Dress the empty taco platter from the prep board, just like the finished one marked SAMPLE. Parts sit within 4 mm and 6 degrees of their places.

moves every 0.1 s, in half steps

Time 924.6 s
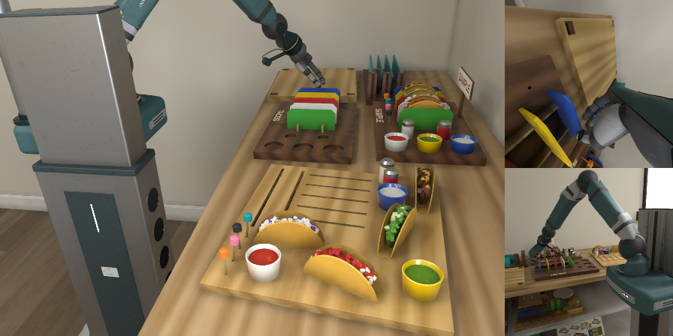C528 R545599580556576466528522593020t515528624i521564625m504563624e450494543

R489456480507512505500m501502501
R479464466513520508500t500501500
R473476455514528511500
R472486451516530511500
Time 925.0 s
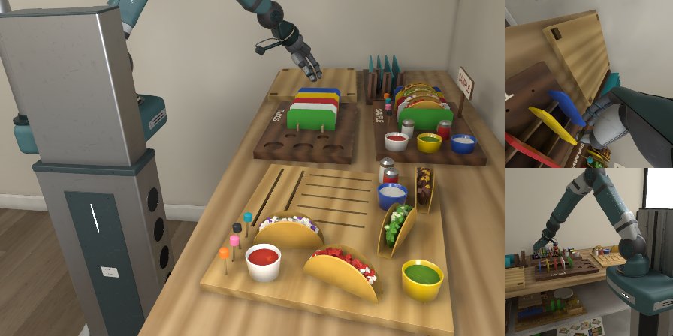C528 R540592573544582465543515589020t515529625i521564625m504565625e444489538

R472492449517532509500
R472496449517532509500
R472498449516532511500
R472500451516532511500
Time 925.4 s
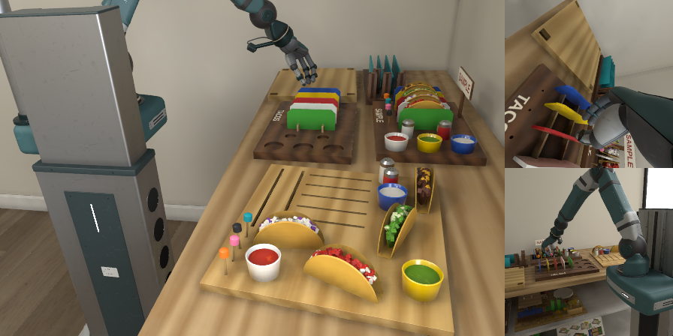C528 R533592562530590468562507578020t515529624i521564625m504565625e438485533

R472500449517532509500
R472502449517532509500
R474502451517532509500
R474504451517532507500
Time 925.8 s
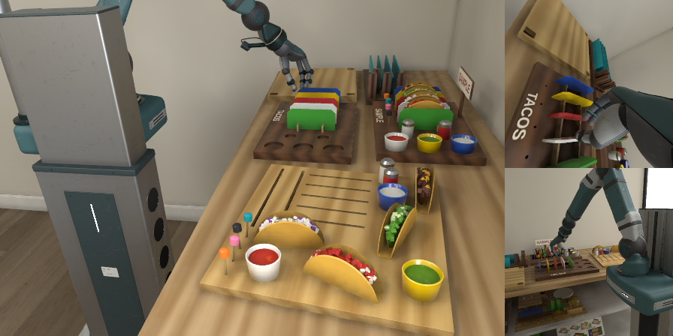C528 R526592552517595474579502561020t515529624i521564625m504565625e433482529

R474506451515532507500
R476506451515532507500
R477508455513530506500
R483508467510522504500
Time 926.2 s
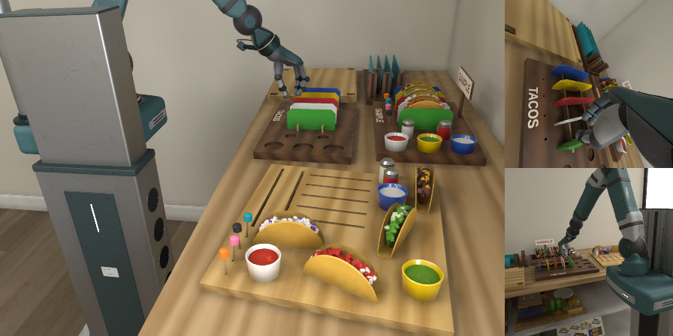C528 R520594543507598483591500541020t515529624i521564625m504565625e429481526

R490506478506514501500
R494504487
R499500494500502502500
hold
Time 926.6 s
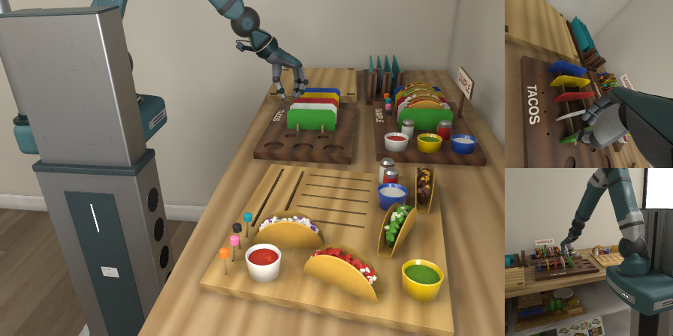C528 R519595541506599484593500537020t515529624i521564625m504565625e429480525

R500500500500500500500
hold
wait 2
Rt500498500i500504501m500499499
Rt500488502i499515503m500489491
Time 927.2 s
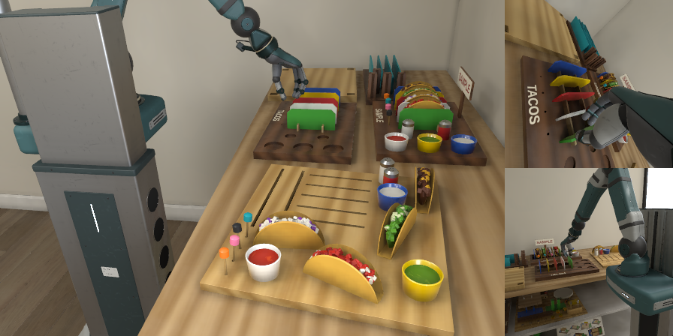C528 R519595541506599484593500537022t515528625i521567626m504564624e429480525

Rt499473502i496529502m501479473
Rt500467499i495532498m501483463
Rt500471496i495525495m501493464
Rm501499477
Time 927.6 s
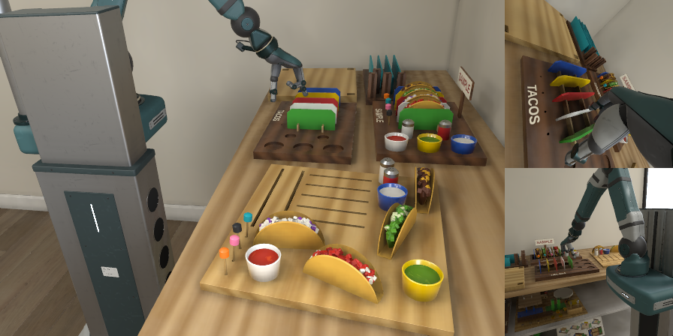C528 R519595541506599484593500537064t515493624i516599626m505544582e429480525

hold
Rm501499495
hold
Rm500500499 B498500500
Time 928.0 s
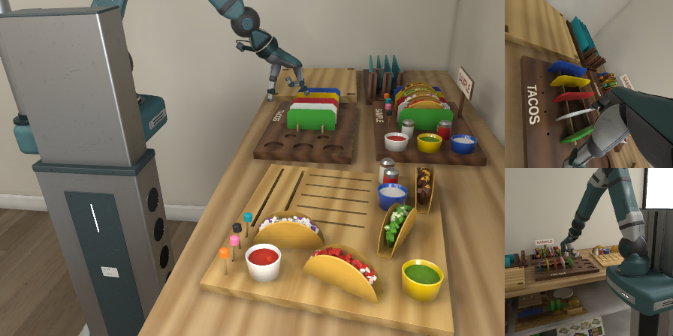C528 R519595541506599484593500537070t515488623i515602625m507544574e429480525

B489500500
B476500500
B464500501
B454500501
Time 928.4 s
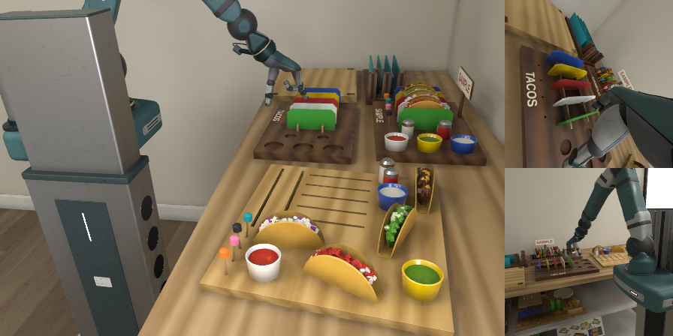C528 R517595531506599484593500537070t515488623i515602625m506544574e427480516

B446500501
B440500501
B438500502
B440500502
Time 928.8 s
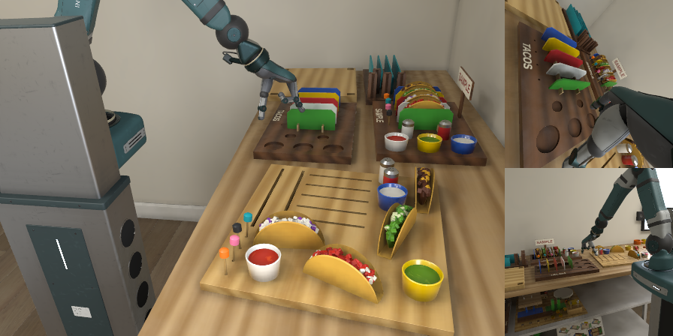C528 R511595503506599484593500537070t515488623i515602625m506544574e422480491

B443500502
B450500501
B459500501
B470500500
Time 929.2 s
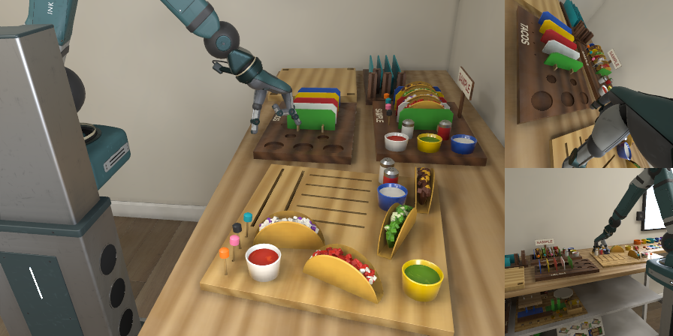C528 R507594483506599484593500538070t515488623i515602625m506544574e417480469

B483500500
B495500498
B500500492
B501500481
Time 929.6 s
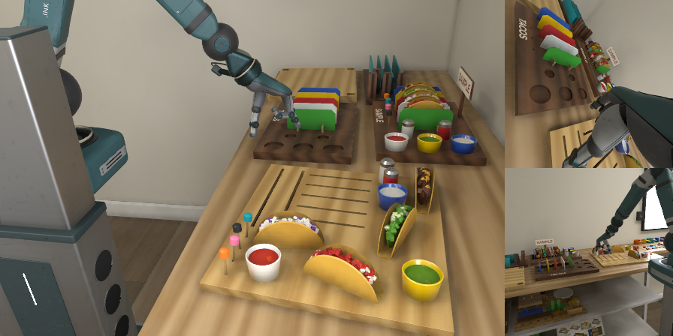C528 R507595480506599484593500536070t515488623i515602625m506544574e416480464

R501500496 B500500468
B500500457
R500500500 B500500449
R500500498 B500500441
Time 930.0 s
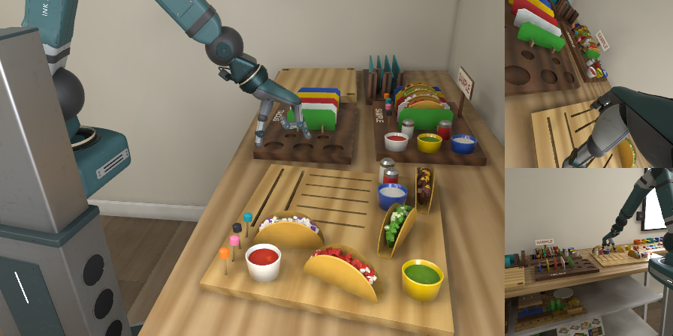C528 R511595462504599483597500523070t515488623i515602625m506544574e419480461

B500500435
B500500429
B500500425
B500500423
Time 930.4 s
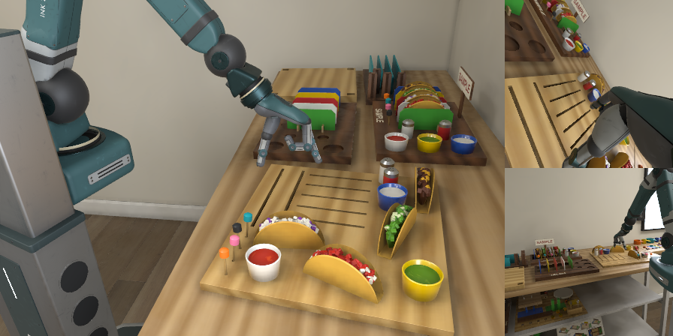C528 R511595435500599483600500501070t515488623i515603625m506544574e421480454

B500500423
B500500425
B500500428
B500500433
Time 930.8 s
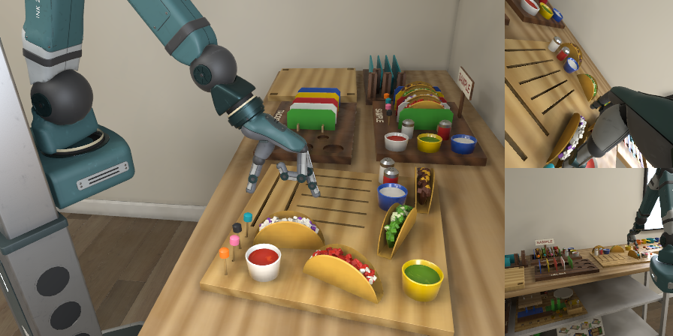C528 R506595407496599483598500478070t515488623i515603625m506544574e422480446

B500500439
B500500447
B500500456
R500500500 B500500465
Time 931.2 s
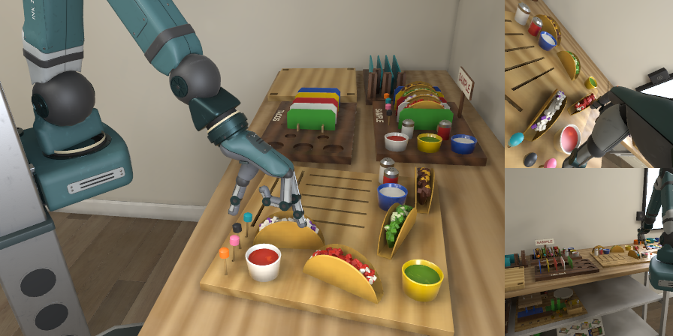C528 R498595389493599484593500463070t515488623i515603625m506544574e422480440

B500500476
B500500488
R500500502
hold
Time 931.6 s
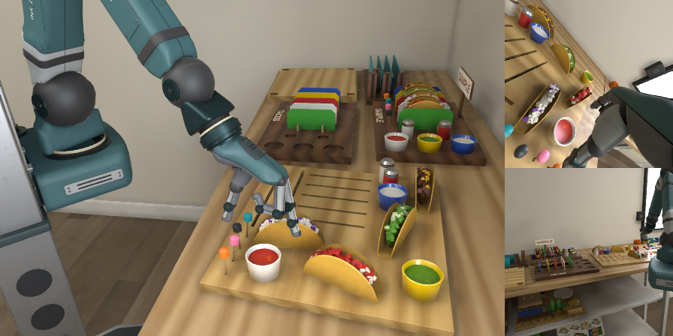C528 R496595386493599485592500460070t515488623i515603625m506544574e421480439

hold
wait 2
R502500500t500502501i500498501
R515496496500498500500t500516502i500487501
R534492492
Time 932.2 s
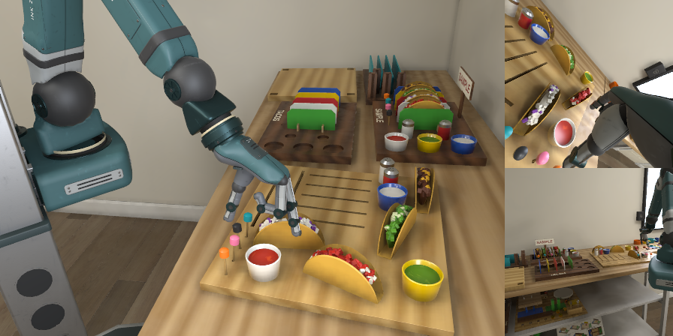C528 R498594386493599484592500461064t515492624i515598626m506544574e422481438

R559490486500494500500t500505501i500497500
R582488484500492500500t500505500i500497500m500500499
R597492480500492500500t500502499i500498499m499500500
R601494479500492498500t500501499m500500501
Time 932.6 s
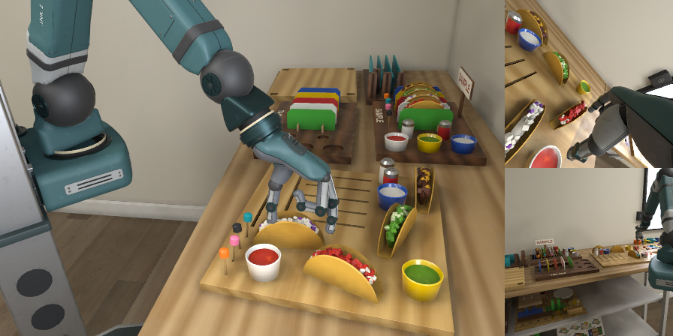C528 R514592382493599484594501466049t515503625i515590626m506544574e431485434

R603498479500494498500i500501500m500500501
R603504479500494498500t500501500i500501500
R603516479498494498500
R599528479498494498500i500499500
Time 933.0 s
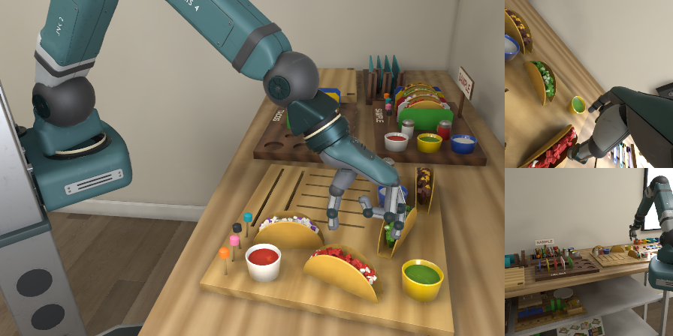C528 R537593377494599484595501470049t515503624i515590625m506544575e446495428

R589540481498494500500
R578546485
R557540489500498498500
R536528494
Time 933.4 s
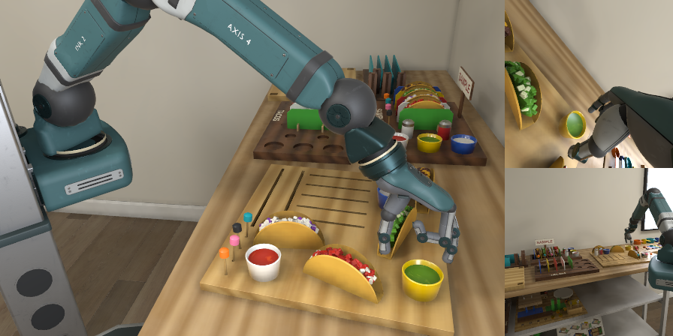C528 R552601373494599484596501473048t515504624i515590625m506544575e459508422

R516514499
hold
hold
hold
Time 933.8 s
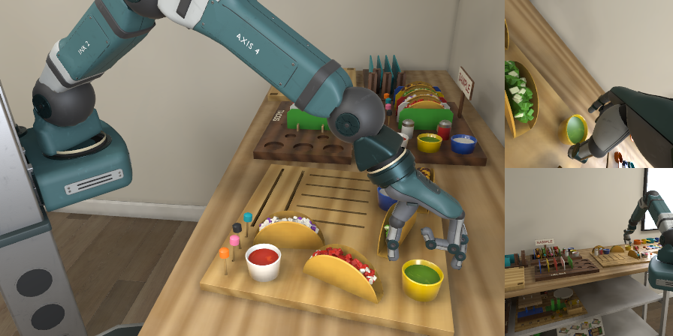C528 R556604373495599484596501473048t515504624i515590625m506544575e461510422

R500506498
R500512498
R498514498
R498514498
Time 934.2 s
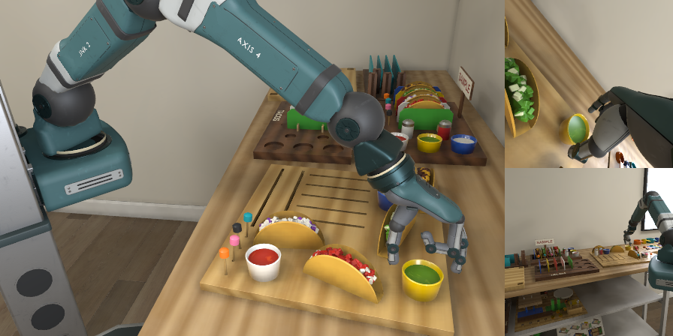C528 R556606372495599484596501473048t515504624i515590625m506544575e461511421

R498518498
R500524498
R500522500
R500514500
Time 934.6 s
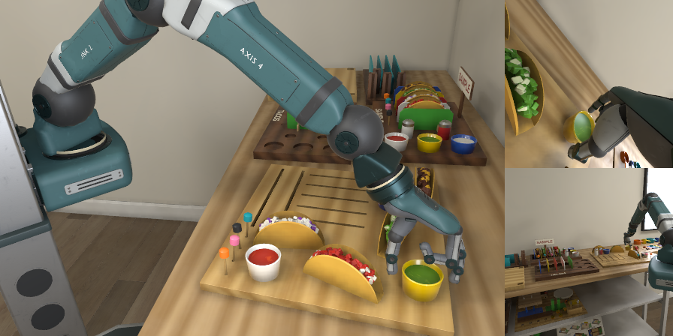C528 R556611372495599484596501473048t515504624i515590625m506544575e462513421

hold
R500502500
hold
hold
Rt500504500i500495500
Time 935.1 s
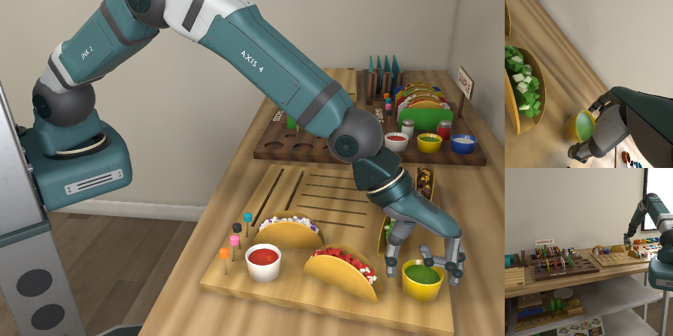C528 R556612372495599484596501473048t515504624i515590625m506544575e463514420

hold
Rt500504500i500495500
Rt500504500i500495500
Rt500504500i500495500
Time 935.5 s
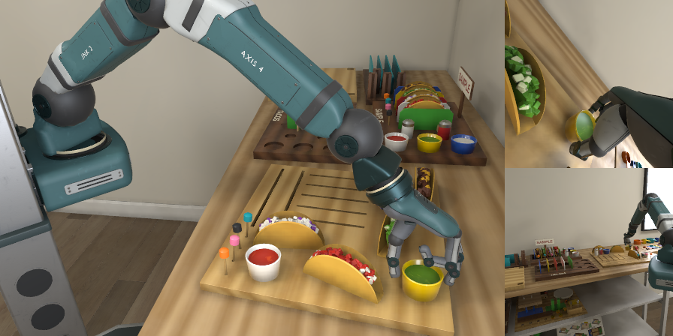C528 R556611372495599484596501473039t515509624i515582625m506544575e463514420

Rt500504500i500495500
Rt500504500i500495500
Ri500495500
Rt500501500i500498500m500500499
Rt501506500i501494500m500500498
Rt501510499i501491499m500500497
Ri501490499m500500497
Rt501512499i501489499m500500497
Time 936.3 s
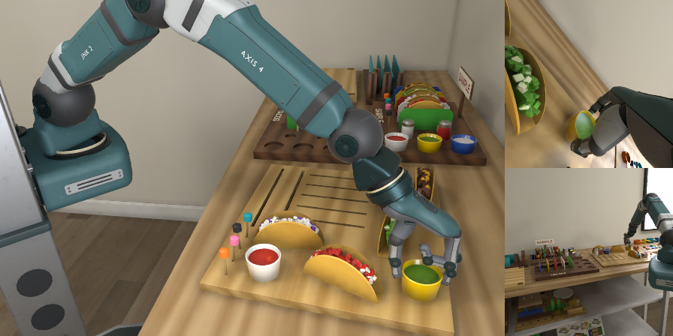C528 R556612372495599484596501473034t515512624i515578626m506544572e463514420

R500496500i501489498m500500497
R500490500m500500497
R500480500m500500497
R500474500
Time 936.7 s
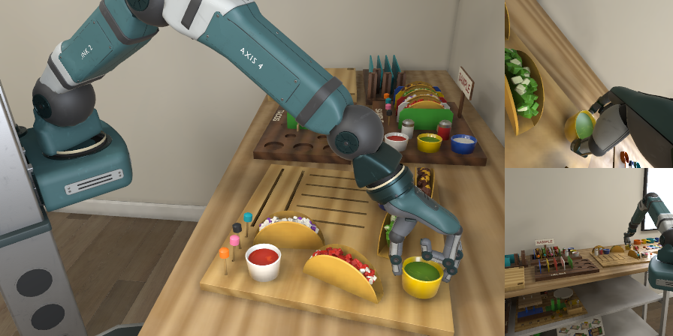C528 R556609372495599484596501473034t515512624i516578625m506544568e462513421

R500468500m500500497
R500466500
R500470500m500500497
R500478500
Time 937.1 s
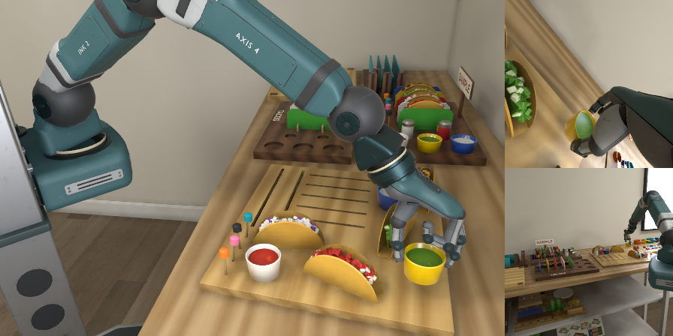C528 R556603372495599484596501473034t515512624i516578625m506544565e460510422

R500488500
Rm500501499
hold
hold
R495492515500498500500
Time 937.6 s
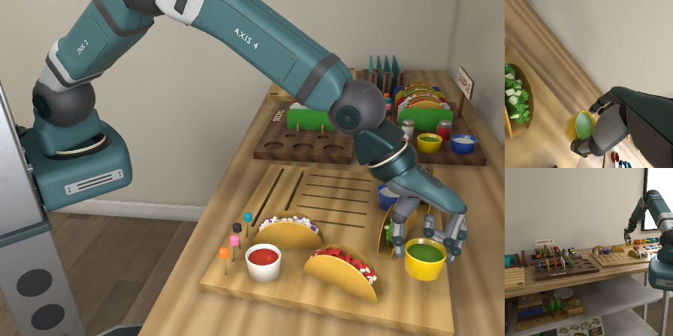C528 R556602372495599484596501473034t515512624i516578625m506545563e460509422

R492482533500496500500
R486470556500492500500
R481462574500490500500
R479458588500488500500
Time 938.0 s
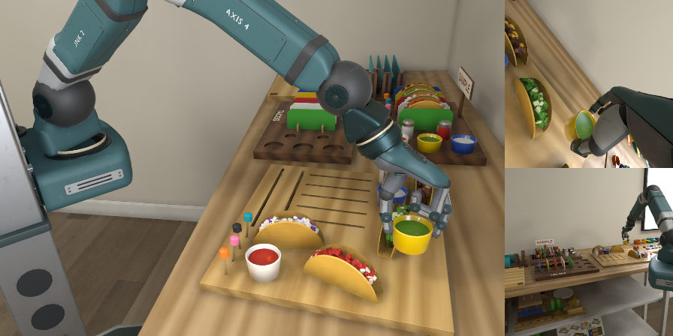C528 R553597381496599483597500477034t515512624i516578625m506545563e455502428

R477460598500486500500
R476466601500484500500
R476472603502484502500
R476480605502484502500
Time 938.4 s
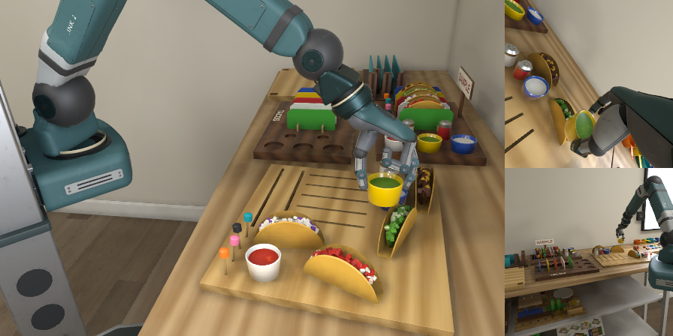C528 R548588405498598483599500490034t515512624i516578625m506545563e447492438

R478486606502484500500
R477492608500482500500
R475498607500480502500
R475500609502480502500
